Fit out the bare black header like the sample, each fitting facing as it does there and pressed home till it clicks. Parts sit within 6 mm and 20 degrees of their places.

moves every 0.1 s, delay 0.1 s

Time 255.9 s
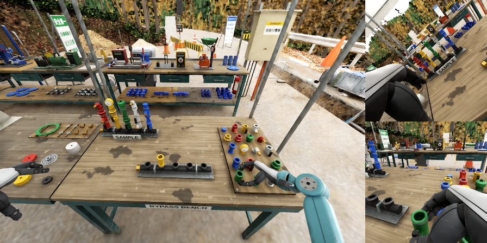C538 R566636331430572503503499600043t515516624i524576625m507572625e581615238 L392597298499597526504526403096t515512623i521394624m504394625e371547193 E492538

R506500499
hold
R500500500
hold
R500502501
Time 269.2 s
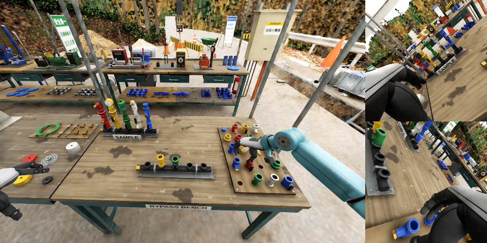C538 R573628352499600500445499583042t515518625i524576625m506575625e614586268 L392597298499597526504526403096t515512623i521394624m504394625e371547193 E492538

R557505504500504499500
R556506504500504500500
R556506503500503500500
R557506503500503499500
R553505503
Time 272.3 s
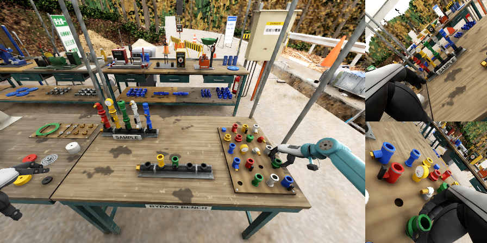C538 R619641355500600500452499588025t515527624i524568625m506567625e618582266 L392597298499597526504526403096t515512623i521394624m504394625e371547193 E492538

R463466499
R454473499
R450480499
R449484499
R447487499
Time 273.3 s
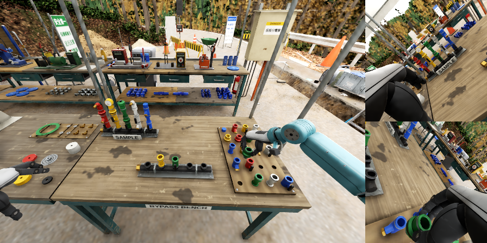C538 R572619354500600500452500588025t515527624i524568625m506567625e616583269 L392597298499597526504526403096t515512623i521394624m504394625e371547193 E492538

R446494498
R446495498
R446496499
R446496499
R446496499
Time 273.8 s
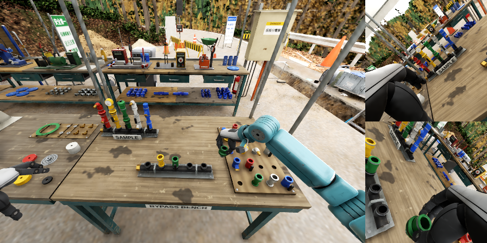C538 R544616353500600500452500588025t515527624i524568625m506567625e602590281 L392597298499597526504526403096t515512623i521394624m504394625e371547194 E492538

R446497498
R446498498
R446498499
R446498499
R446498498
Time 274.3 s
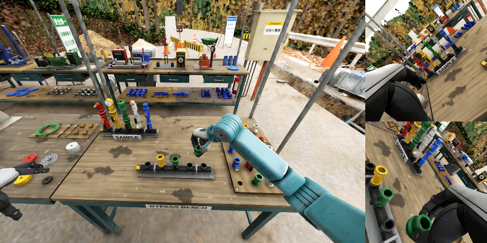C538 R515615352500600500452500588025t515527624i524568625m506567625e581594291 L392597298499597526504526403096t515512623i521394624m504394625e371547194 E492538

R451499498
R459499499
R472499499
R487500499
R497500500
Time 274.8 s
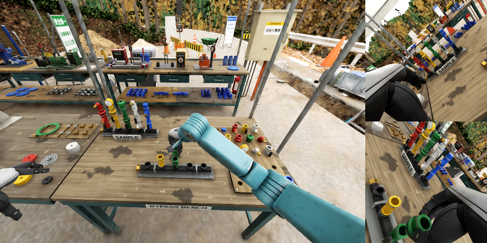C538 R492614351500600500452500588025t515527624i524568625m506567625e562594296 L392598298499597526504526403096t515512623i521394624m504394625e371547193 E492538

hold
hold
R500506501
R501512501
R501514501
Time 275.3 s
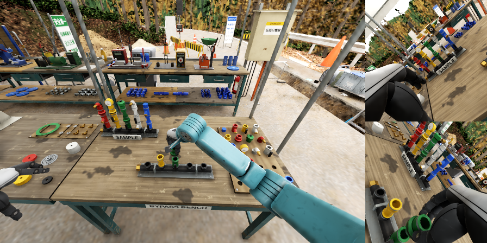C538 R491615352500600500452500588025t515527624i524568625m506567625e561594295 L392597298499597526504526403096t515512623i521394624m504394625e371547193 E492538

R500512500
R500510500
R500508500
R501505500
hold
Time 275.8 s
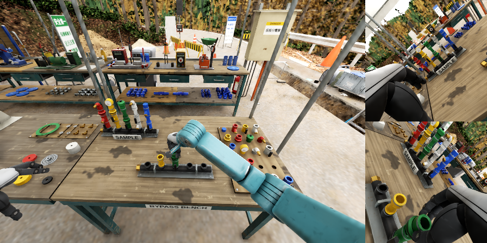C538 R491621352500600500452500588025t515527624i524568625m506567625e562596294 L392597298499597526504526403096t515512623i521394624m504394625e371547193 E492538

R500500500
hold
hold
R500503500t500507498i500497499m500497499
R500506500t501500500i500499500m500499500
R500505500t500499500i500501500m500501500
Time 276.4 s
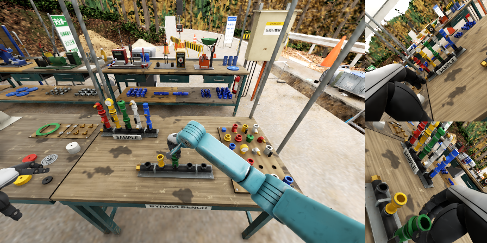C538 R491622352500600500452499588025t515527624i524568625m506567625e562596293 L392597298499597526504526403096t515512623i521394624m504394625e371547193 E492538

Rt500499500i500502500m500502500
R500499500t500498500i500503500m500503500
R500496500t500498500i500503500m500503500
R500487500t500495500i500504500m500504500
R501480498i500502500
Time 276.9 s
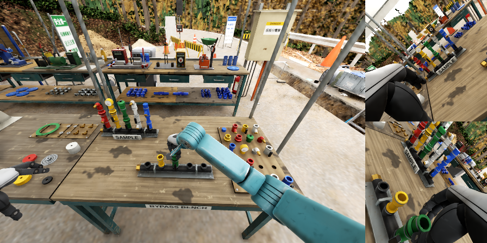C538 R491622352500600500452500588032t515524625i524571625m507570625e562596293 L392597298499597526504526403096t515512623i521394624m504394625e371547193 E492538

R505485490t500497500
R509495482
R508506485
R504512494
R501513499
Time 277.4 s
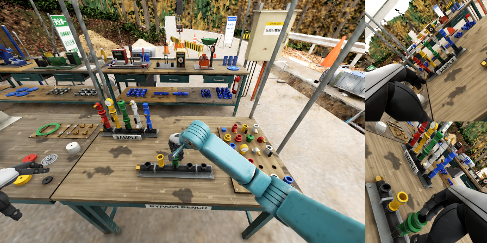C538 R494618347499600501452499588038t515520625i524573625m507573625e565597292 L392597298499597526504526403096t515512623i521394624m504394625e371547194 E492538

R502515498
R503518498
R503520498i500502501m500502502
hold
R503519497i500503502
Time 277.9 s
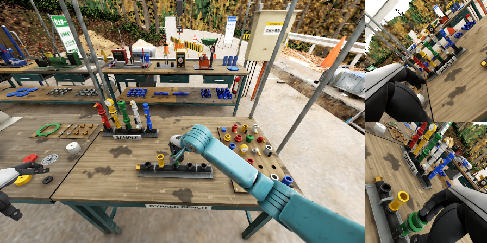C538 R494619347497600504452495588036t515520625i524572624m506572624e566599291 L392598298499597526504526403096t515512623i521394624m504394625e371547194 E492538

Rm500503503
Rm500504503
Ri500503502
R502513499i500504502
R500501500i500504501m500504502
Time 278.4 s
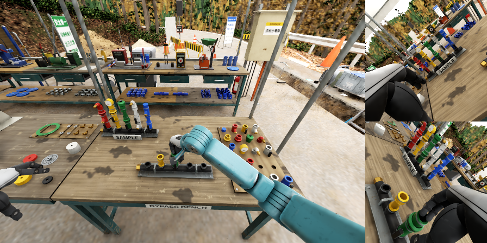C538 R494619347496600504452494588037t515520625i524572626m506572625e567599291 L392597298499597526504526403096t515512623i521394624m504394625e371547194 E492538

R502486501
R507470501e499485515
R518461499499499499500i500499499m500499499
R532465496i500498499m500498499
R544475495499498500500t500498500i500500499m500500499
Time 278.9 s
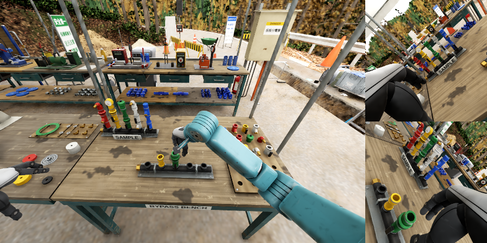C538 R500606346500600501452499588040t515520625i524575626m506575626e568594295 L392597298499597526504526403096t515512623i521394624m504394625e371547194 E492538

R550485495499497500500
R553492494499497499500
R554497493500497499500
R553501494500497500500
R553505494500497500500
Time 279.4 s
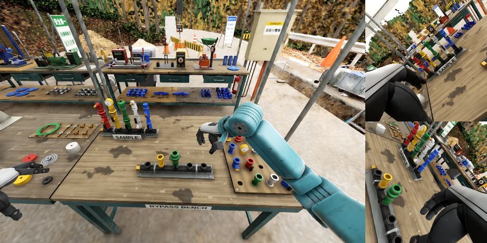C538 R526600343500600501447499585042t515518625i524575625m506575626e588592290 L392597298499597526504526403096t515512623i521394624m504394625e371547193 E492538

R553507494499497500500
R553508494499496500500
R553509494500496499500
R553511494500497499500
R553513494500497500500
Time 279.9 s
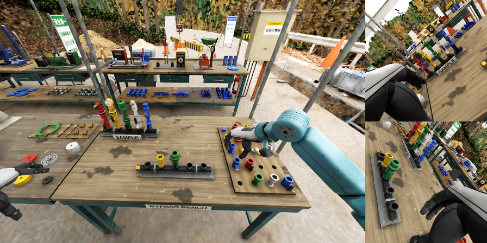C538 R554604339500600501442499581042t515518625i524575625m506575626e611587273 L392597298499597526504526403096t515512623i521394624m504394625e371547193 E492538

R552514494500496500500
R552515494500496500500e519488468
R551516494499497499500e513492471
R551517494499497499500e509495475
R551518494500497499500
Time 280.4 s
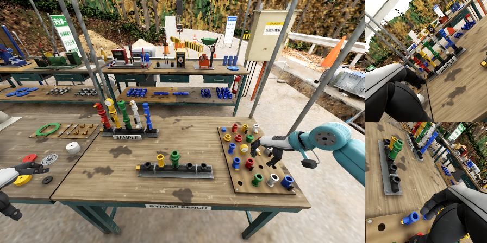C538 R582612336500600500437500578042t515518625i524575625m506575626e623580255 L392598298499597526504526403096t515512623i521394624m504394625e371547193 E492538

R550520494500497500500
R549522494500497500500
R548524494500497499500
R547526494500497499500
R540527495
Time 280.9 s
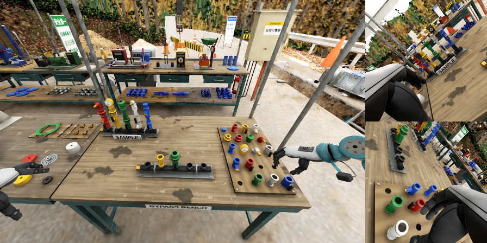C538 R608623333499600501433499574042t515518625i524575625m506575626e625580247 L392597298499597526504526403096t515512623i521394624m504394625e371547193 E492538

R530527497500499499500
R517521498
R507511499
hold
hold
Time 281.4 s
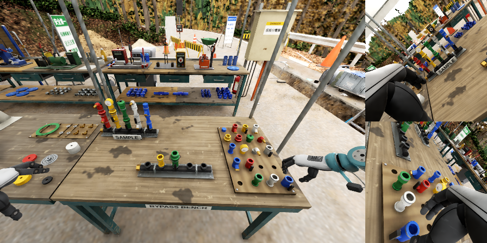C538 R619633332500600501432499573042t515518625i524575625m506575626e623582247 L392597298499597526504526403096t515512623i521394624m504394625e371547193 E492538

hold
R499510500
R499519501
R499521501
R500518500t500504500i500498500m500497500
R500513500t500506500i500496500m500495500
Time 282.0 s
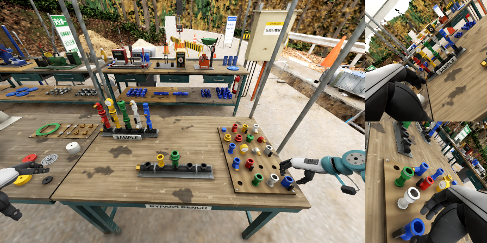C538 R619639332500600500432500573042t515518625i524575625m506575626e622585248 L392597298499597526504526403096t515512623i521394624m504394625e371547193 E492538

R500509500i500496500m500495500
R500505500t500505500i500496500m500494500
Rt500505500i500496500m500494500
Rt500505500i500496500m500494500
Rt500500499i500496500m500500499
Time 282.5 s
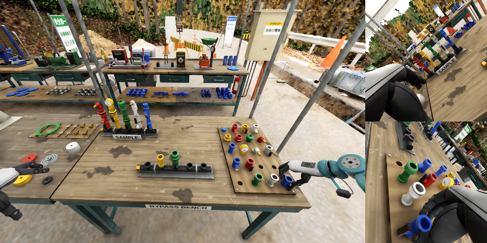C538 R619643332500600501432500573028t515525625i524570625m506568626e620586248 L392597298499597526504526403096t515512623i521394624m504394625e371547193 E492538

Rt500502499i500501500m500498499
Rt500508498i500499499m500496498
Rt501513497i499497499m500494498
Rt501513497i499495499m500493498
hold
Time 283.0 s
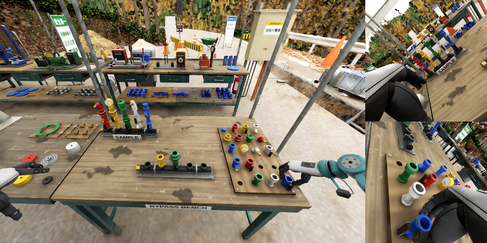C538 R619643332500600501432500573026t516527624i524568625m506567625e620586248 L392597298499597526504526403096t515512623i521394624m504394625e371547193 E492538

R500491500i499494499
R499477500t500512497m500493498
R495463501
R488455502
R478455504t500513497
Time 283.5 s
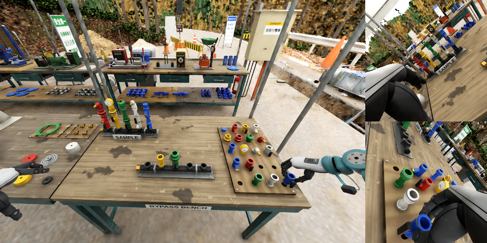C538 R618635332500600501432500573025t516527624i523568625m506567626e623583247 L392597298499597526504526403096t515512623i521394624m504394625e371547193 E492538

R467461507
R459469509
R454476510
R451482510
R450487510
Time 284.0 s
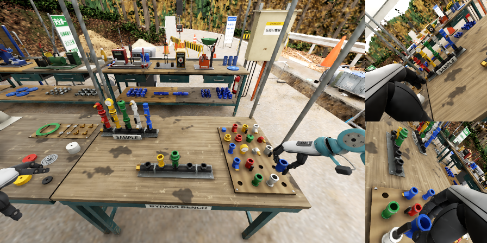C538 R600616336500600500432500573025t515527624i523568625m506567626e626578250 L392597298499597526504526403096t515512623i521394624m504394625e371547193 E492538

R449491510
R448494511
R448497511
R448499510
R447501510
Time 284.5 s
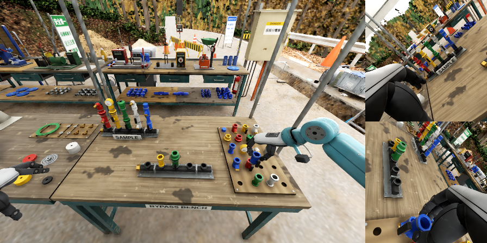C538 R573612341501600500432500573025t515527624i523568625m506567626e621580263 L392597298499597526504526403096t515512623i521394624m504394625e371547193 E492538

R447504511
R448507511
R449509510
R450512510
R451516510
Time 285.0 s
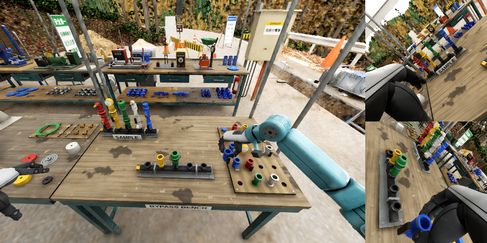C538 R546614347500600500432500573025t515527624i523568625m506567626e606589277 L392597298499597526504526403096t515512623i521394624m504394625e371547193 E492538

R458520508
R469523506
R482519503
R493510501
hold
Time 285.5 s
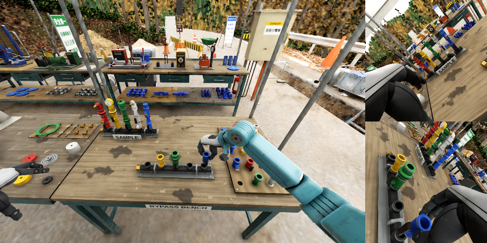C538 R527624350500600500432500573025t515527624i523568625m506567626e591596283 L392597298499597526504526403096t515512623i521394624m504394625e371547193 E492538

hold
hold
R500506500500500501500
R500512500500500502500
R501514500
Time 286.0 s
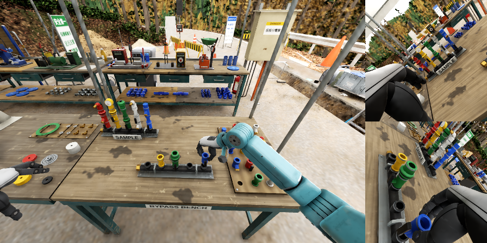C538 R526626351499600500432499573025t515527624i523568625m506567626e591596283 L392597298499597526504526403096t515512623i521394624m504394625e371547193 E492538

R501511500
R500509500
R499508500
R500505500
R500502500
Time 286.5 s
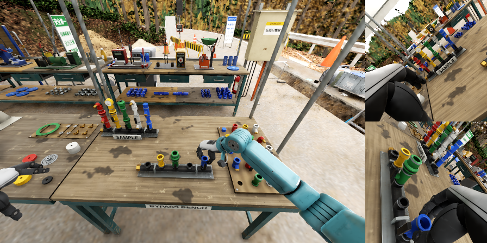C538 R526632351498600500432499573025t515527624i523568625m506567626e591598281 L392597298499597526504526403096t515512623i521394624m504394625e371547193 E492538

hold
hold
R500503500t500506499i500497500m500496499
R500505500t499500500i500499500m500499500
R500505500t500499500i500501500m500501500
Rt500499500i500502500m500502500
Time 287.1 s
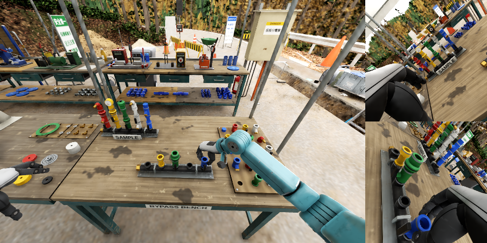C538 R526633351498600500432498573027t515526625i524568626m507567626e590598280 L392597298499597526504526403096t515512623i521394624m504394625e371547193 E492538

R500499500t500499500i500503500m500503500
R500496500t500498500i500503500m500503500
R500487500t500495500i500504500m500505500
R502480498t500496500i500502500
R508485491
